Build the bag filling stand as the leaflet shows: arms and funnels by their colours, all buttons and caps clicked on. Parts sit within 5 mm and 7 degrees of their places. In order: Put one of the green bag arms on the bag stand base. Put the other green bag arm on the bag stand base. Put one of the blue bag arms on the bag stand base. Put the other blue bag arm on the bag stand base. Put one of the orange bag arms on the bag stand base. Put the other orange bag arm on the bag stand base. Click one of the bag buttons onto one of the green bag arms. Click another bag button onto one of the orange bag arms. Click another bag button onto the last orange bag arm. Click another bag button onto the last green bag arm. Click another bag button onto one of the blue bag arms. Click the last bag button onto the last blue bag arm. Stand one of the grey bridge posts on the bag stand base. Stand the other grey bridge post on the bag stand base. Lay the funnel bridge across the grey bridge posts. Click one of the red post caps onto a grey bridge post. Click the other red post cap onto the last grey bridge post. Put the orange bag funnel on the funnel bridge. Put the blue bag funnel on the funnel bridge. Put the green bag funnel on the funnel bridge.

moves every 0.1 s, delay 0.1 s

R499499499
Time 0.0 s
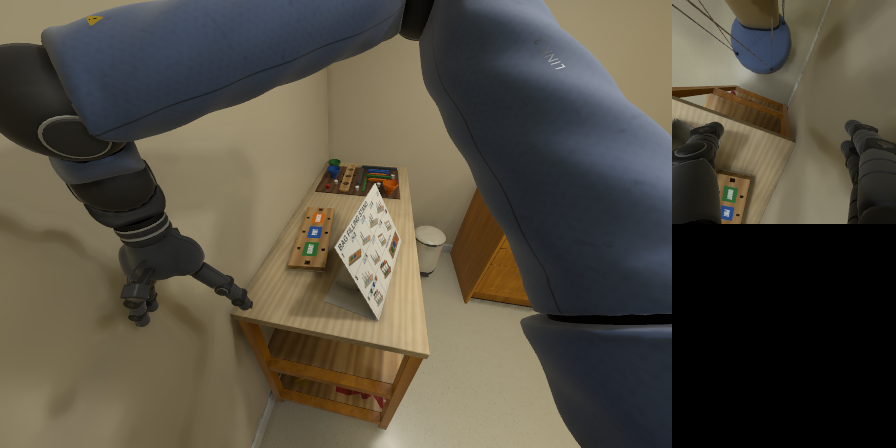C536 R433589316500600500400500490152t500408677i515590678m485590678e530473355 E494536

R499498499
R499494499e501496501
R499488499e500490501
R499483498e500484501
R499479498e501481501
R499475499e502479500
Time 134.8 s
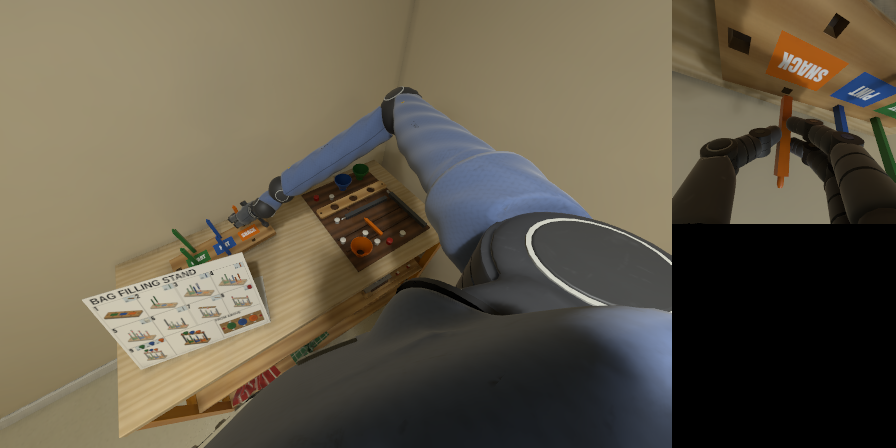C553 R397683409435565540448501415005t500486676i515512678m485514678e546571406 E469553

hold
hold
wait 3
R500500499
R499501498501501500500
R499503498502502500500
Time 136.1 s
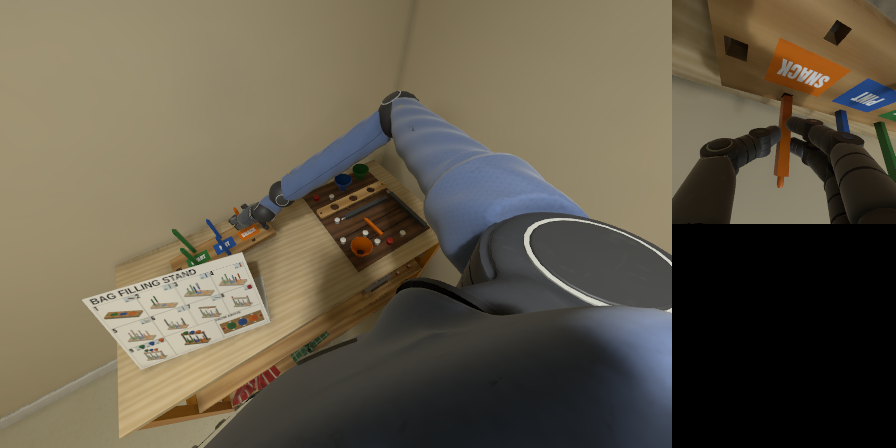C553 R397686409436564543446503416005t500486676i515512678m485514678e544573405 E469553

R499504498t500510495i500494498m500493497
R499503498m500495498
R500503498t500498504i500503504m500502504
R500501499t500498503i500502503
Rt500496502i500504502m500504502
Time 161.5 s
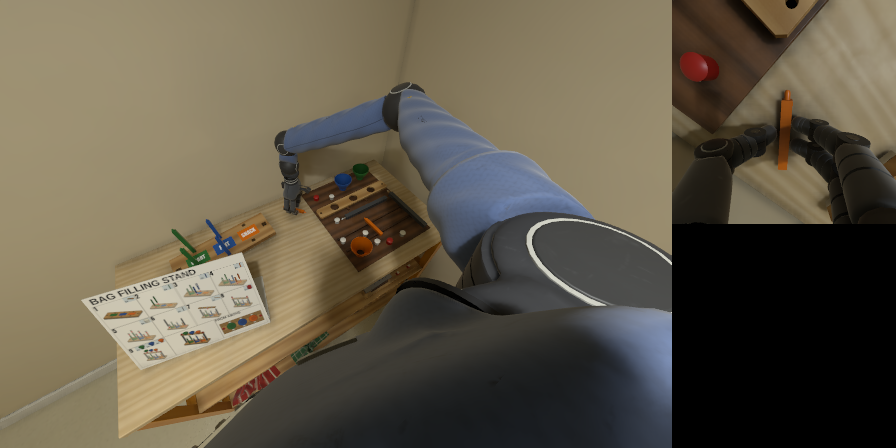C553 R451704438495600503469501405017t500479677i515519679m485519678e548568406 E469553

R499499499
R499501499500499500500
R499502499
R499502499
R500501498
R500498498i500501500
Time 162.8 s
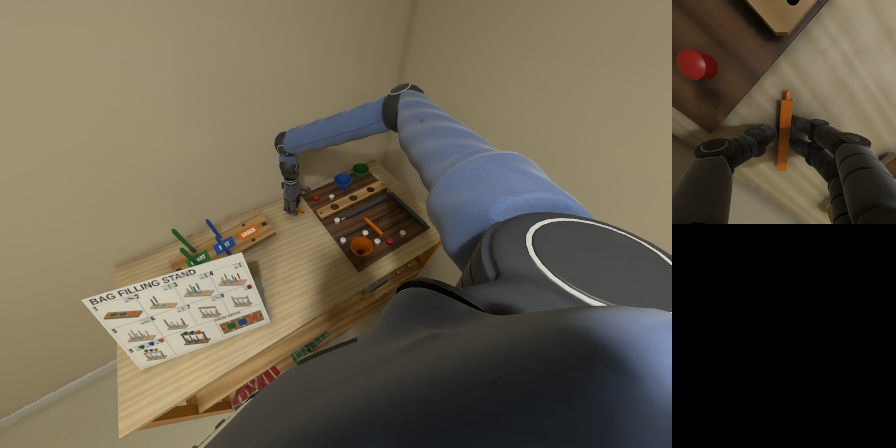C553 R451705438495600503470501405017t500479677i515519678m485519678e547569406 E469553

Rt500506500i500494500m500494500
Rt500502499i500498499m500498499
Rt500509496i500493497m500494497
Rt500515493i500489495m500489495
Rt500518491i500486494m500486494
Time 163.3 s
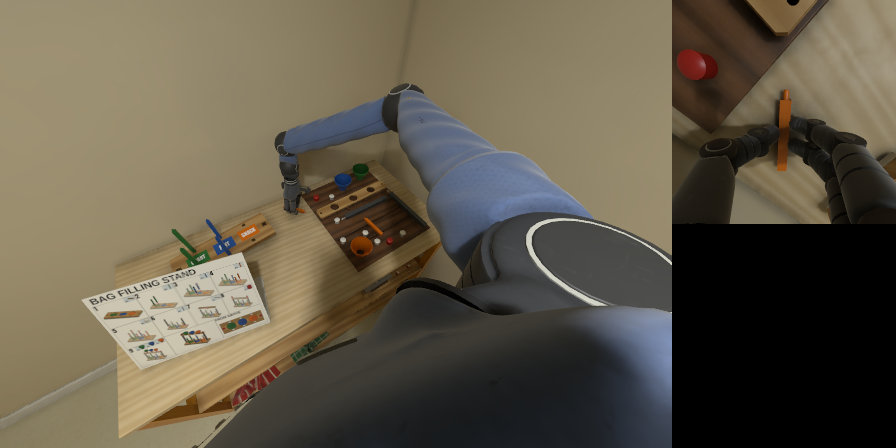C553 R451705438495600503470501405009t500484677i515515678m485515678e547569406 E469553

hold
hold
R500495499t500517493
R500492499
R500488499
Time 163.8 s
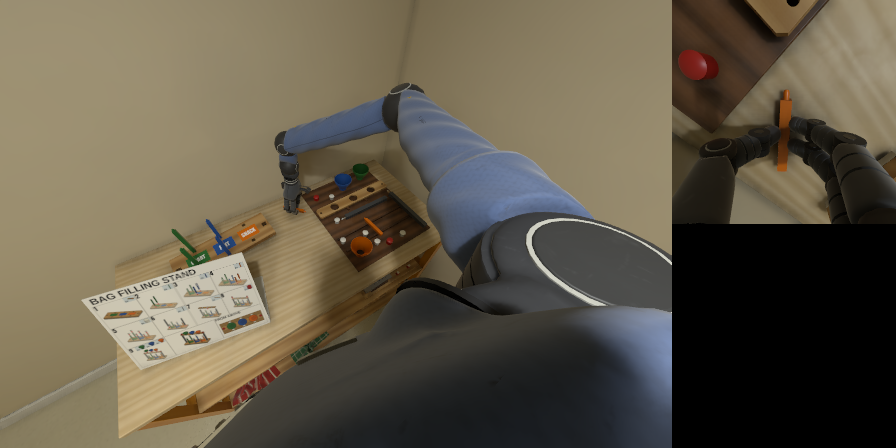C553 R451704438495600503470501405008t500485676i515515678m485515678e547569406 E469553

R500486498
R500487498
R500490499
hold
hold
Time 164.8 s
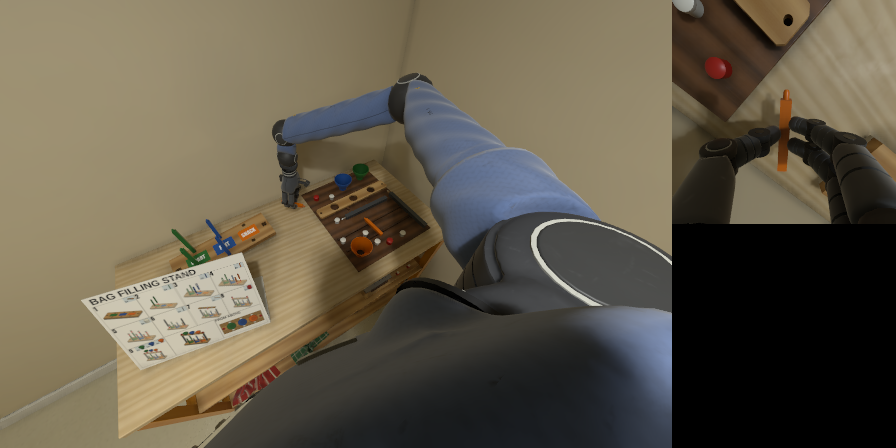C553 R451692437493600502467500405008t500484676i515515678m485515678e551563406 E469553

R498459469486523512500e542499497
R498467470482528513500e545509494
R495475472478530512500e540518492
R491478473476530511500e535521491
R485482474475528510500e529524490
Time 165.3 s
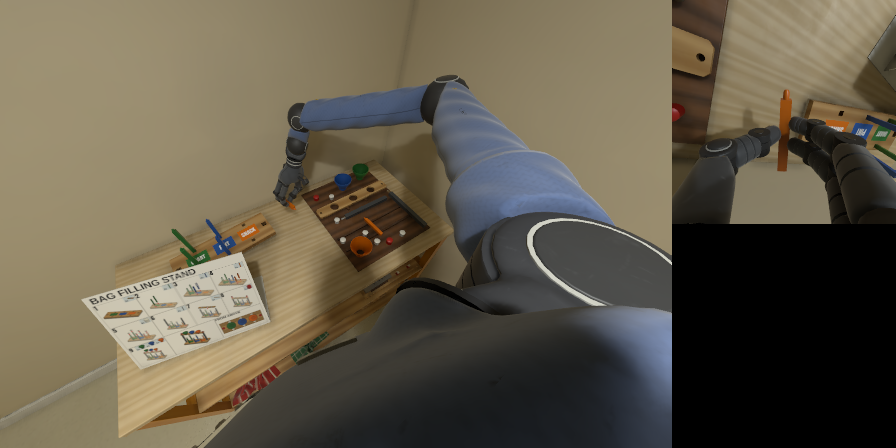C553 R448674422470594482432466435008t500485676i515515678m485515678e571564405 E469553

R481485475473527509500e522527490
R477489476471526508500e515531490
R475493478470525507500
R471497481469523505500
R469499483467521504500
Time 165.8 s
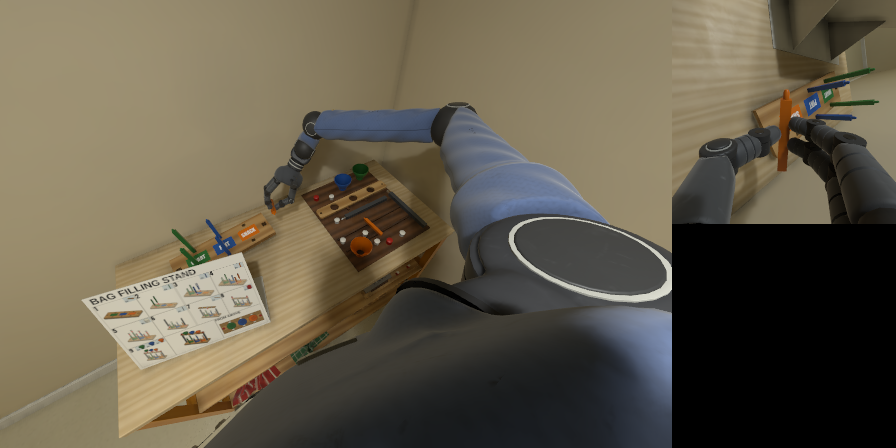C553 R434668409442571460422438504008t500485676i515515678m485515678e582581399 E469553

R467501485466520503500
R467503487465518502500
R466503491464515501500
R465503495463513500500e470544487
R465504502463511499500e463540488
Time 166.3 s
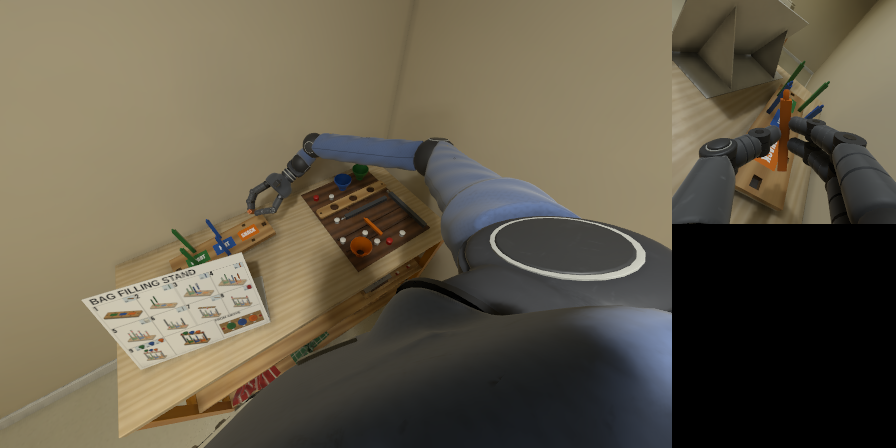C553 R418668404427542445431455557008t500485676i515515678m485515678e575600394 E469553

R464506509464509499500e452537488
R463512518467506499500e438527491
R462518522472504498500e428512496
R473524516483502499500e441504498
R487527507494501499500e460501497
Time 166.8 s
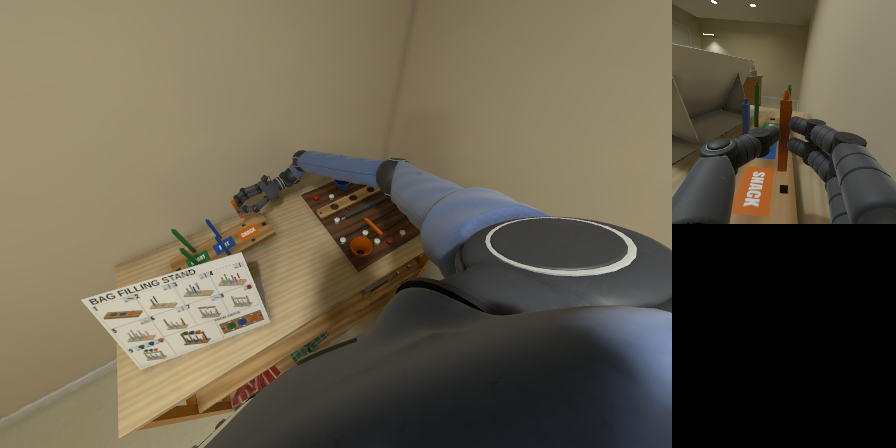C553 R399674412421509439439499579008t500485676i515515678m485515678e548615390 E469553

R498521501499501500500
R501512498
R500507497
R499503499
R499501499
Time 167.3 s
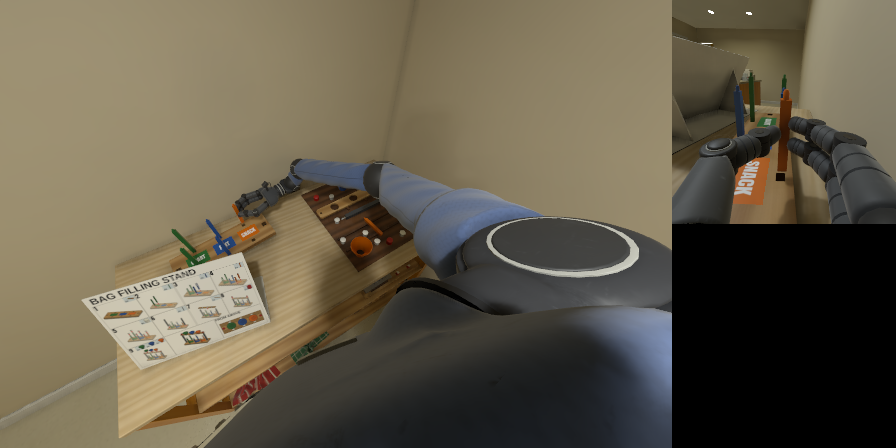C553 R398683413421507439439501580008t500485676i515515678m485515678e537616388 E469553

hold
hold
hold
hold
hold
hold
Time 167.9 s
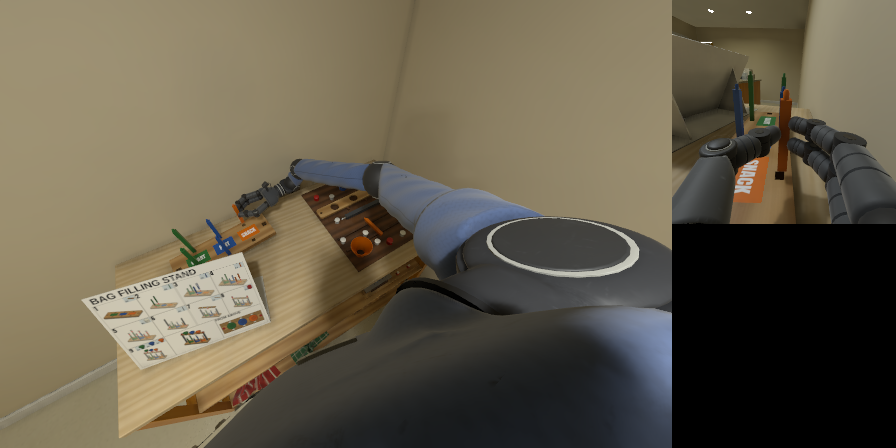C553 R398683413421507440439501580008t500485676i515515678m485515678e537616388 E469553

hold
R499500497
R499502496501500499500
R499503496
R499503496501500499500
R499504496
R500504497500499499500
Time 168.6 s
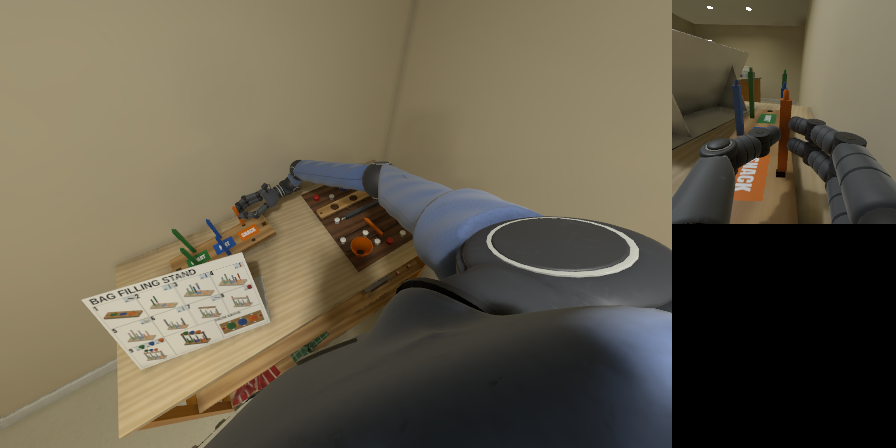C553 R398685412421509440439501580008t500485676i515515678m485515678e537616388 E469553

R500504497
R499503498
R499503497
R500503498
R500504498
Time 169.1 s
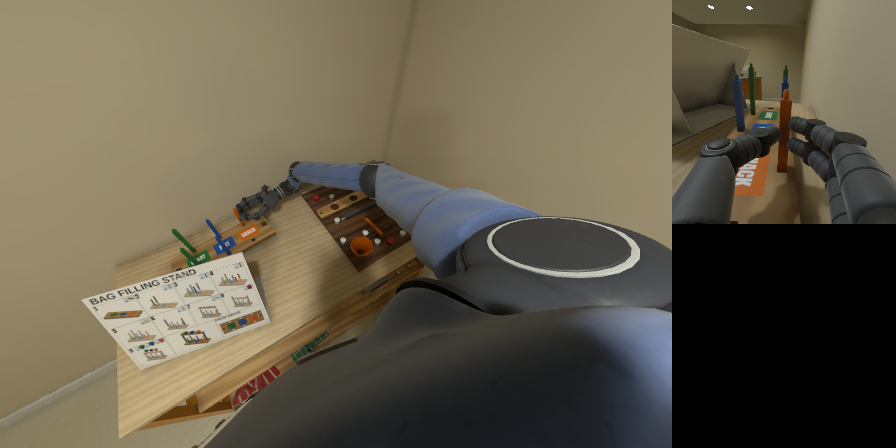C553 R398688412421509439439502579008t500485676i515515678m485515678e534616388 E469553

R500504498
R500504498t500516493i500485494
R500504498
R500503498
R500503498
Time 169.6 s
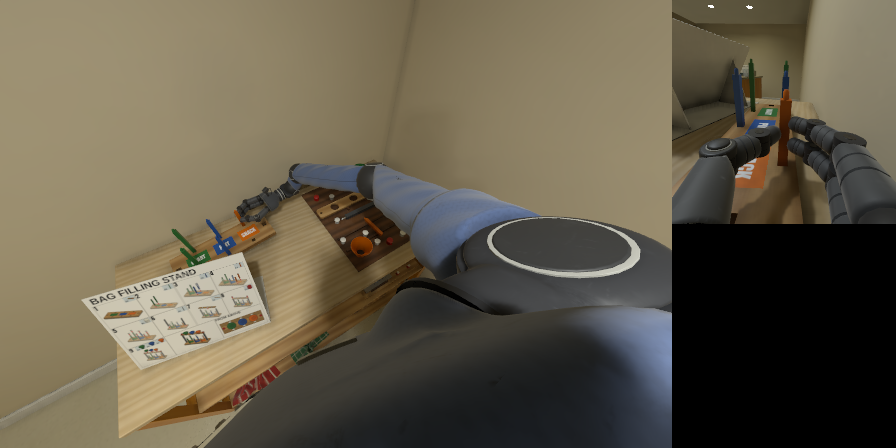C553 R398691412421509439439502579008t500484676i515515678m485515678e532617387 E469553

R500504498
R500504498
R499502498
R500498498
hold
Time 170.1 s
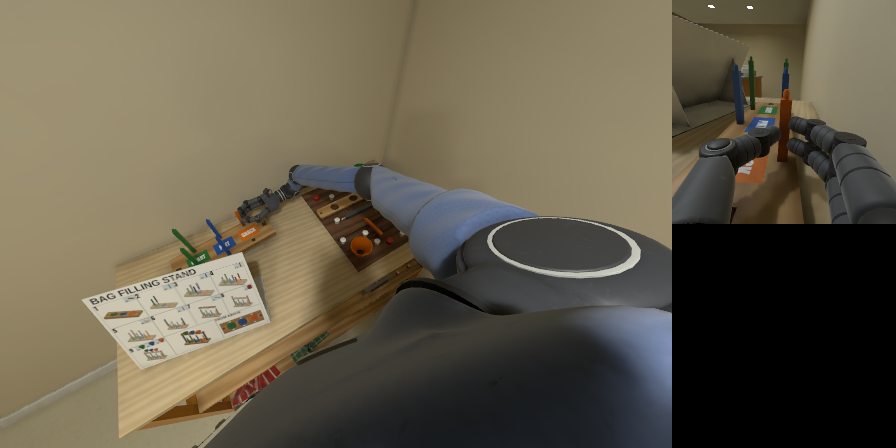C553 R397693412421509439439502579008t500484676i515515678m485515678e530617387 E469553

hold
hold
hold
hold
R499498497t500510496i500491496m500492497
Rt500502500i500498500m500498500
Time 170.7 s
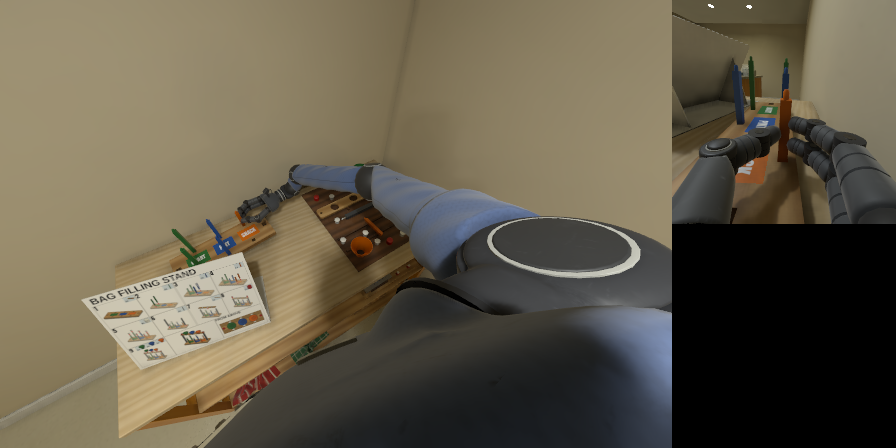C553 R398692412421509439439502579008t500484676i515515678m485515678e531617387 E469553

Rt500499500i500501500m500501500
R500498498t500498500i500503500m500503500
Rt500497499i500503499m500503499
hold
Ri500502500m500501500
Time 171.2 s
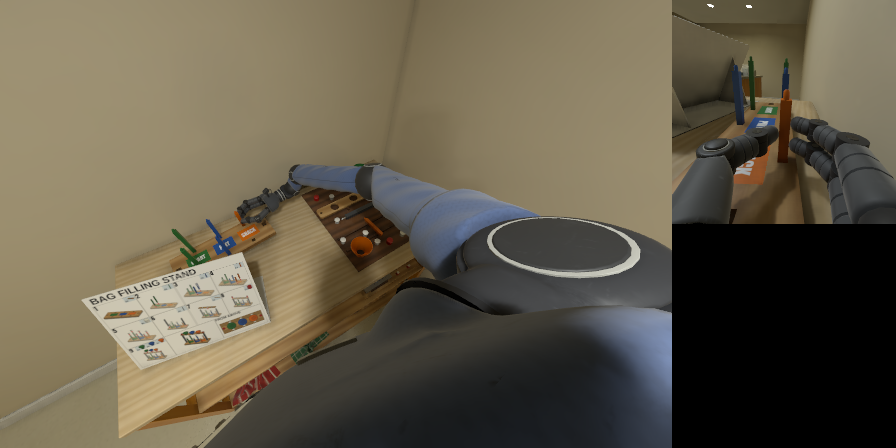C553 R398692412421509439439502579015t500481676i515518678m485518678e531617387 E469553

Rt500499500
R500498498
hold
hold
R500498498t500499500
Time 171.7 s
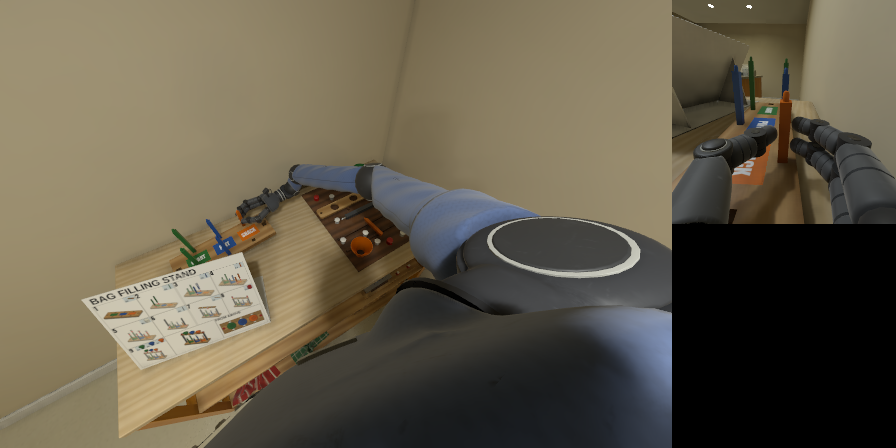C553 R398692412421509439439502579017t500480676i515519678m485519678e531617387 E469553

hold
hold
hold
hold
R510498505t500499500i500502500m500502500
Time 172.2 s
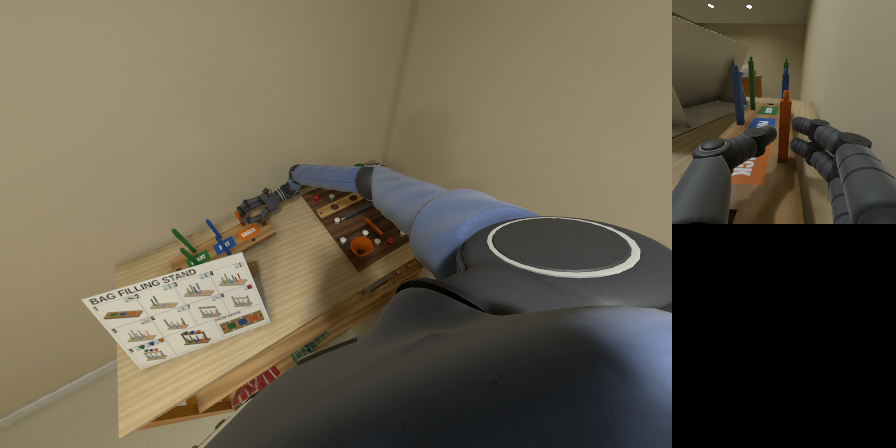C553 R398692412421509439439502579018t500479676i515519678m485519678e531617387 E469553

R522496511502500500500t500500501i500501500m500501500
R537490502510499503500i500499500e534496506
R547485487519497507500i500499500e557503502
R547484479527494511500e565500500
R540484476533491513500t500500499e558488504
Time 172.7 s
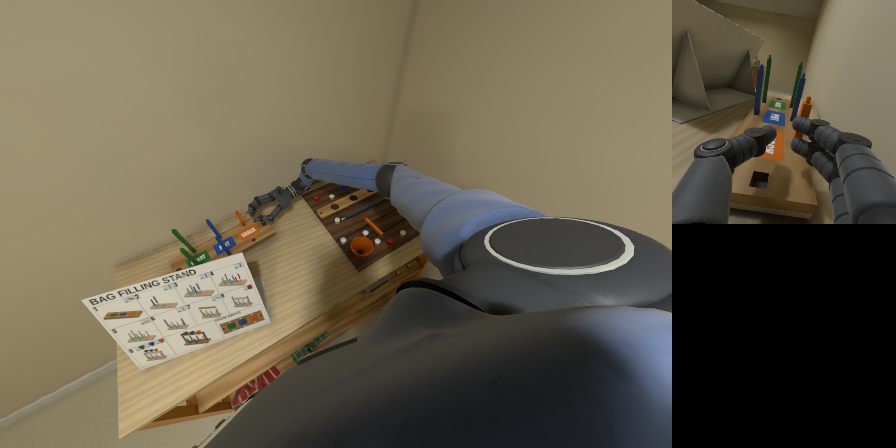C553 R415688411422516440437483576019t500479677i515520678m485520678e548617388 E469553

R533486476535489514500e550477507
R532489479535487514500
R533491482535486513500
R535491484535485513500
R536492486533483513500
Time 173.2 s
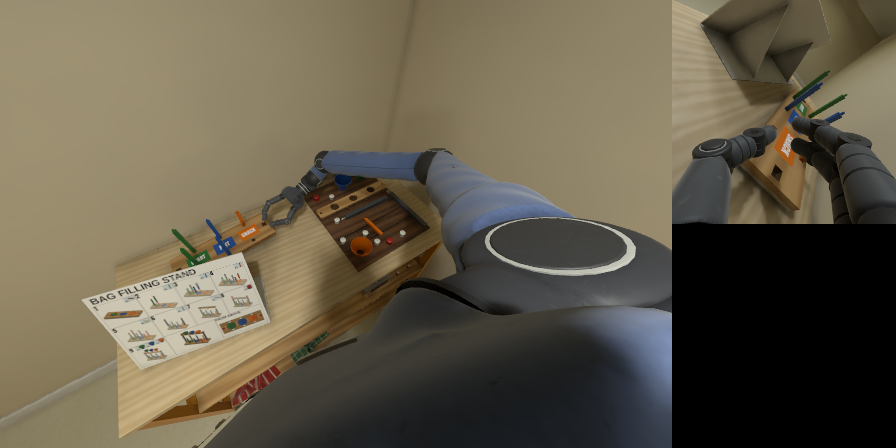C553 R433683402429537441436430532018t500479676i515520678m485520678e577606390 E469553

R537492488532481513500
R537494489532480512500
R537494490531478512500
R537495492530477511500
R537495493529476511500
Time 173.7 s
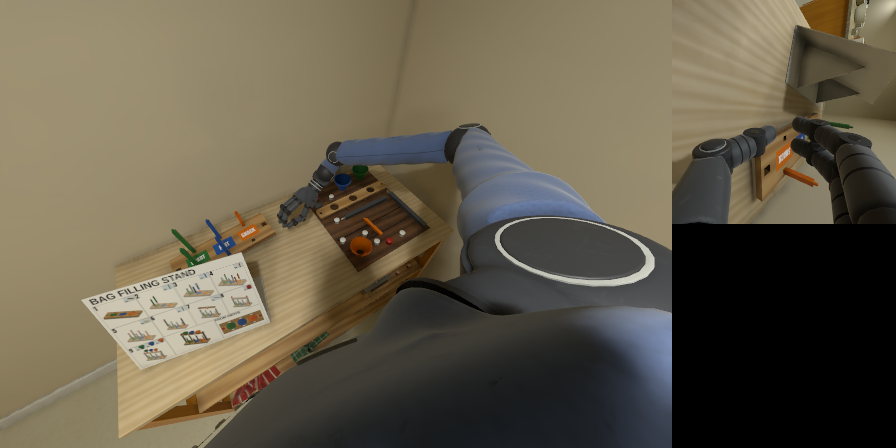C553 R452681396439556445456417465019t500479676i515520678m485520678e594588393 E469553

R537496493529474510500e517469502
R537496493528473510500e517468501
R537496494526472509500
R538497495525471509500
R537498495524470508500
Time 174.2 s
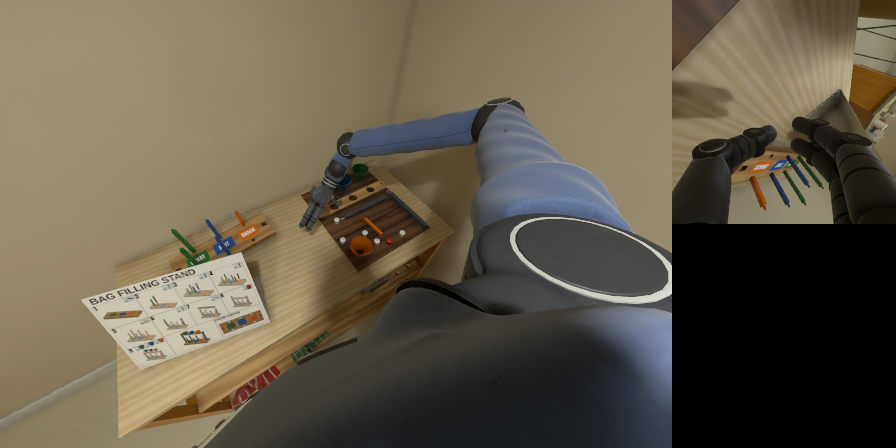C553 R473680393452573452500445417019t500479676i515520678m485520678e605572392 E469553

R536498495523469507500
R537497496522468506500
R537497497521466506500
R537498497520466505500e509482498
R536498498519465504500
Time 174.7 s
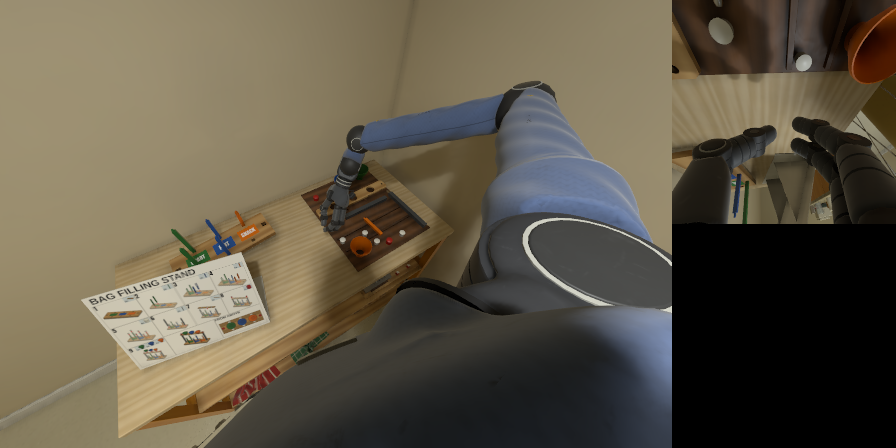C553 R494680392467586461556485419019t500479676i515520678m485520678e614562390 E469553

R537498499517464503500
R537499500516464502500
R536499501515463501500
R537499503514463501500
R536499505512462500500e506490497
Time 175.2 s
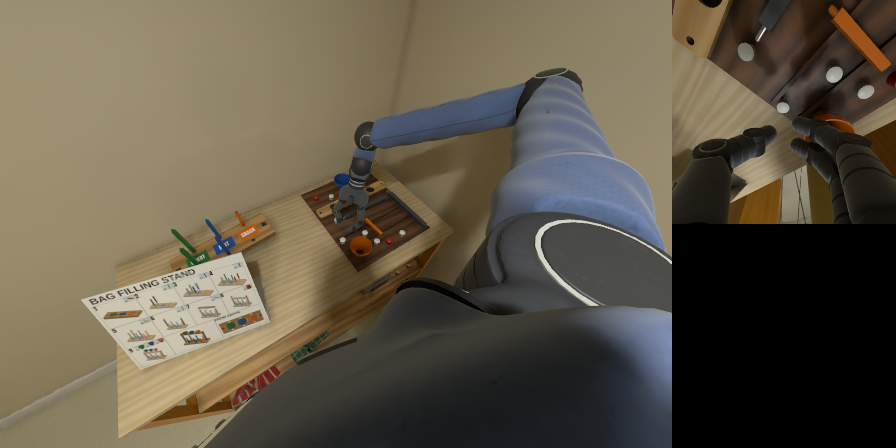C553 R514680393484595473595507470019t500479676i515520678m485520678e620554387 E469553

R536500507511462498500e504490498
R534500511510462497500e502492499
R534502516508462497500e502495499
R537506523506466496500e503498498
R538512526505472496500e503501498
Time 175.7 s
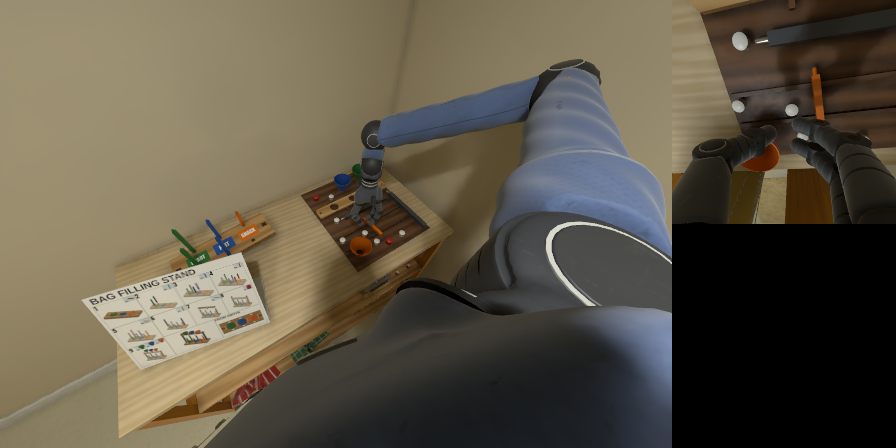C553 R534682400502599485592504540019t500479676i515520678m485520678e624549385 E469553

R527519519503482497500
R514523509
R504519503
R500511500501500500500
R499506498
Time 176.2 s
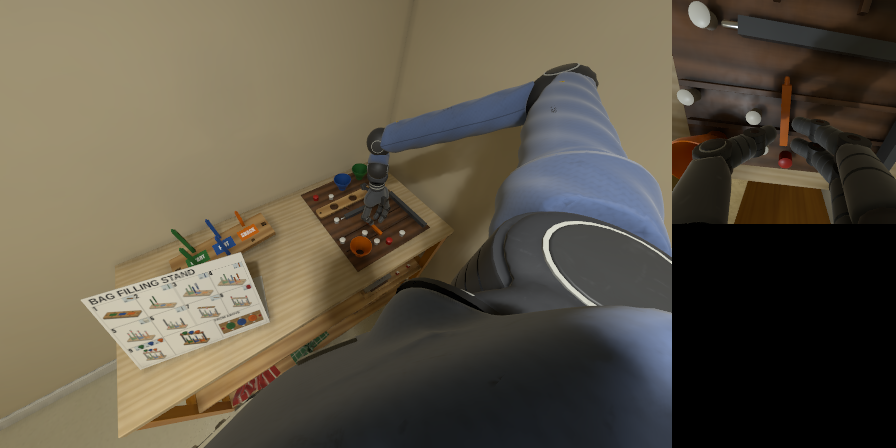C553 R544691407508599489581500558019t500479676i515520678m485520678e624551384 E469553

R499502498
hold
R500499499
hold
hold
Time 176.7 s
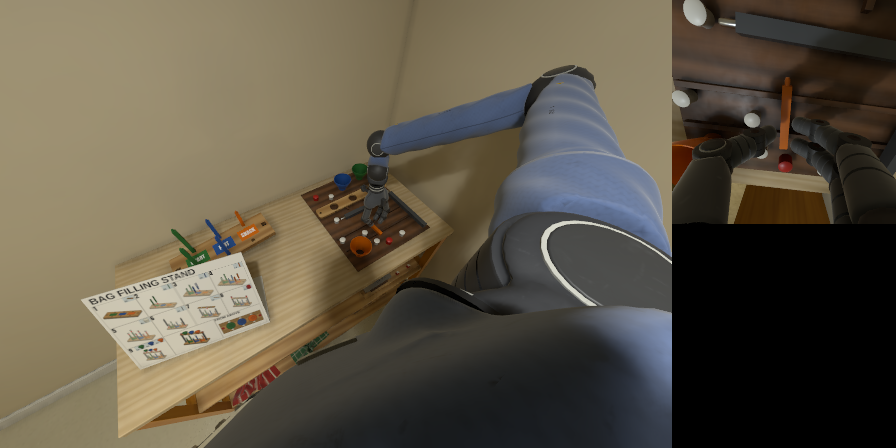C553 R544693408508599489581500558019t500479676i515520678m485520678e624552385 E469553

hold
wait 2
R499508499500499500500
R499517499
R499521499500499499500
R499517500
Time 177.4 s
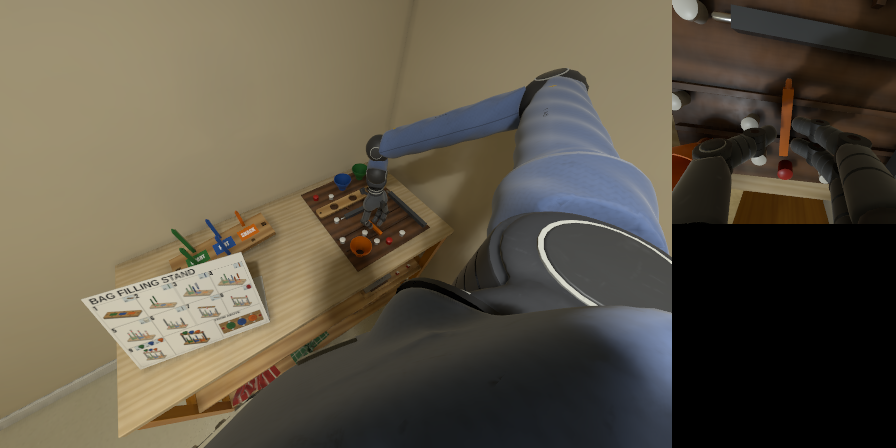C553 R544698408508599489581500559019t500479676i515520678m485520678e622554386 E469553

R499510499
hold
hold
Rt500503500i500496500m500496500
Rt500504500i500495500
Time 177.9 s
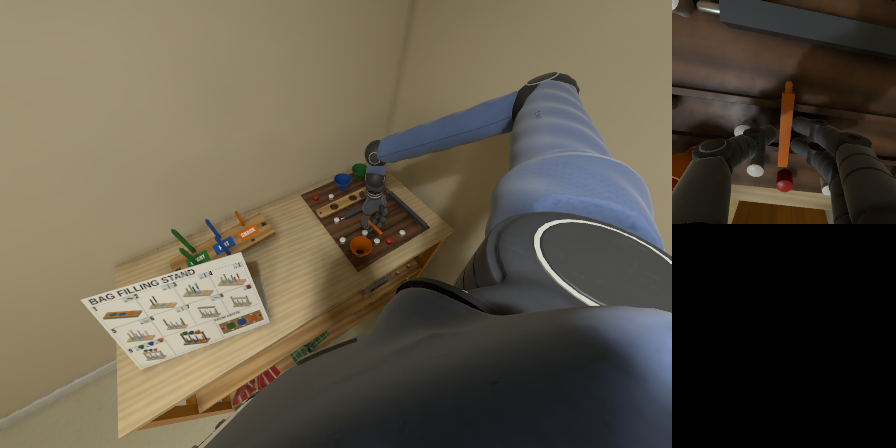C553 R544702408509599489580499559018t500479676i515520678m485520678e620556387 E469553

Ri500495500m500495500
Rt500504500i500495500m500495500
Rt500500501i500499500m500499500
Rt500506498i500495498m500496498
Rt500513494i500490495m500491496
Rt500517492i500487494m500488495
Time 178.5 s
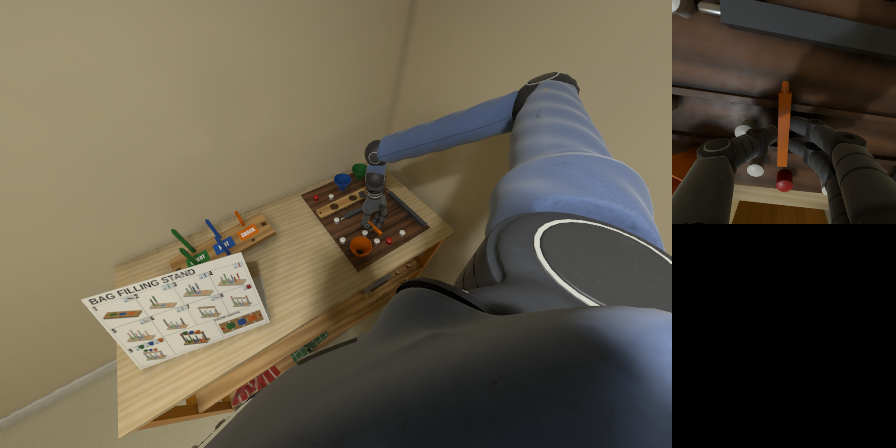C553 R544702408509599489580499559011t500482677i515515679m485516678e620556387 E469553

hold
Rt500516493i500487495m500487495
hold
hold
R500495498
R500492498
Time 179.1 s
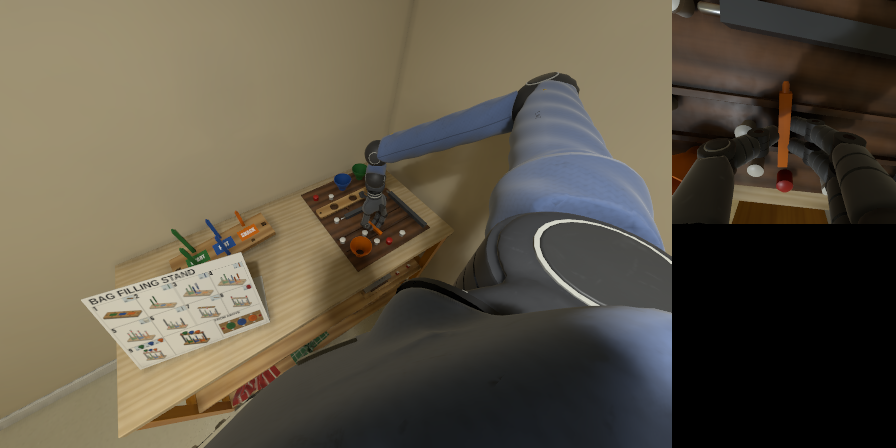C553 R544702408509599489580499559008t500484676i515514678m485515678e620556387 E469553

R500488499
R500486499e503492499
R500488499
R499491499
R500494498
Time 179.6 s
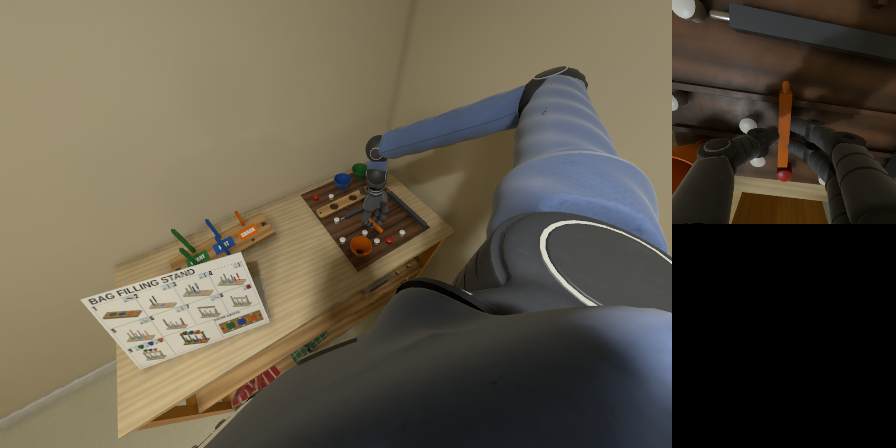C553 R544697408509599489580499560008t500484676i515514678m485515678e622553386 E469553

hold
hold
R499499499
hold
hold
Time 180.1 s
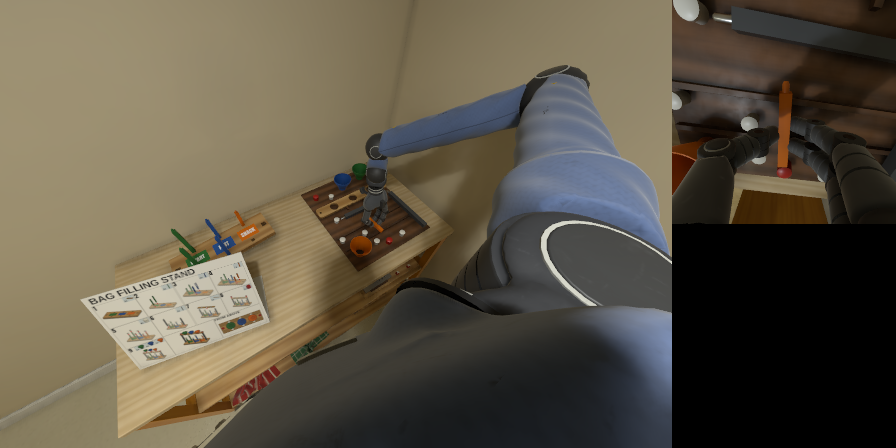C553 R544696408509599489580499559008t500484676i515514678m485515678e622553386 E469553

R499486499
R496473501500502500500
R483464510499510501500
R470464519498520502500
R465470524496530503500
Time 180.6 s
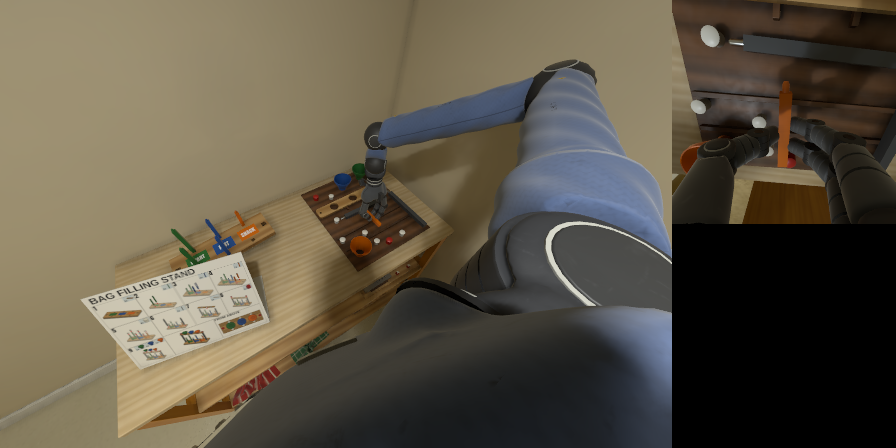C553 R539685411506599488586501551008t500484676i515514678m485515678e623550386 E469553

R467478523494536503500e487498508
R468483520492538502500e485500509
R468484516491539502500e487502508
R466487512490539501500
R464488510489538500500
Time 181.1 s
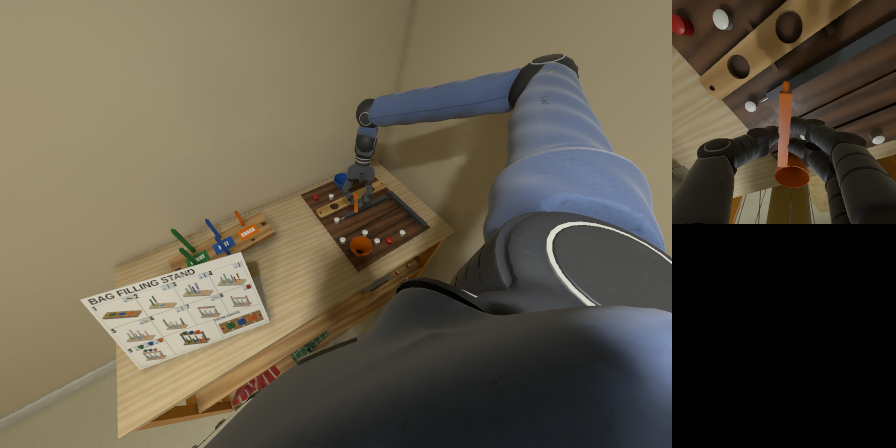C553 R522675422490597476599507485008t500484676i515514678m485515678e616549390 E469553

R463491507487537499500
R463492505486537498500
R463494502485536497500
R462495501484536496500
R462496499482536496500e484515506
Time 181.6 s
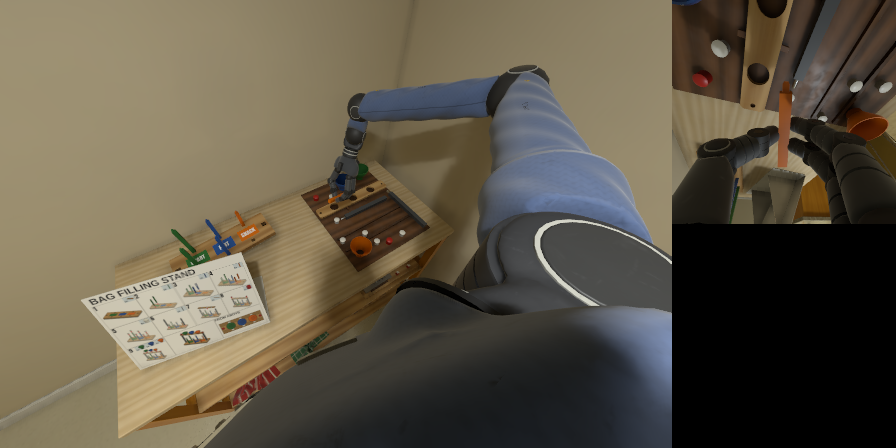C553 R501672425473590465567491426008t500484676i515514678m485515678e608555394 E469553

R462496498481535495500
R462496497480533494500
R462498495479532494500
R461499495478532493500
R463499495477531492500
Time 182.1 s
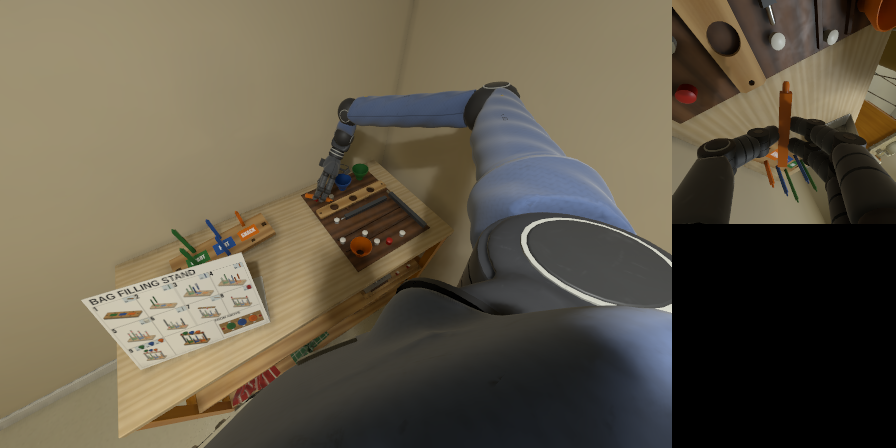C553 R481671425457579455510455411008t500484676i515514678m485515678e599564396 E469553

R462499493475530492500
R462499492474529491500
R462500492473528491500
R463500492473526490500
R463500490472525490500
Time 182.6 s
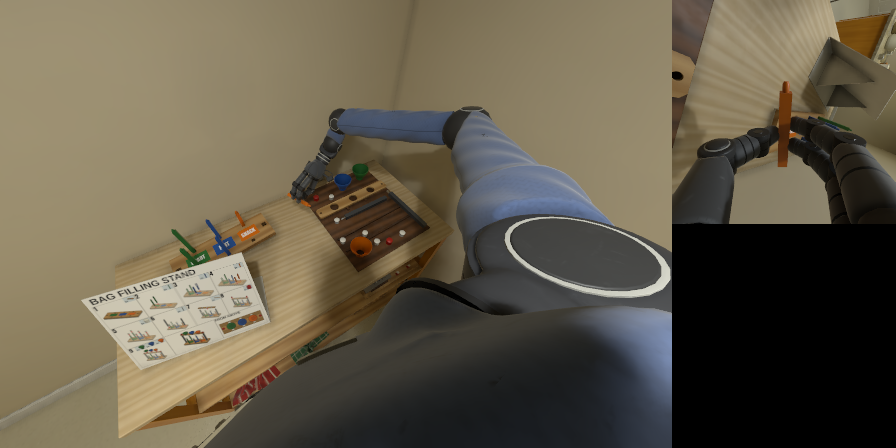C553 R460671422443564448460423450008t500484676i515514678m485515678e591579397 E469553

R463500489471524489500e481530496
R464500487469522489500
R463500486468521489500
R464501484468520488500
R465501482468519487500
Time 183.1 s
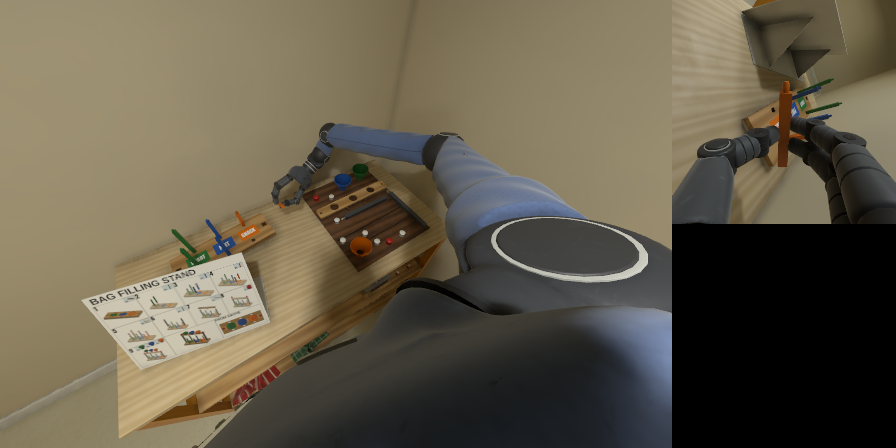C553 R438671415431544442434429524008t500484676i515514678m485515678e579600393 E469553

R467501479467517487500
R469502476465515488500
R471503472465514488500
R472505467465512487500
R471509462469510489500e486541476
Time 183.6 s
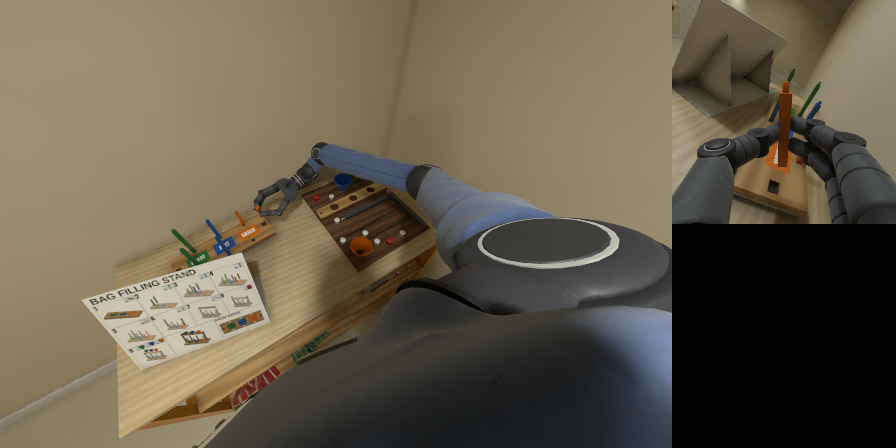C553 R423673404424526441435471570008t500484676i515514678m485515678e572617385 E469553

R470515461474507491500e485537476
R479522472485504495500e485527482
R490525486494502498500
R497520496
R499513499
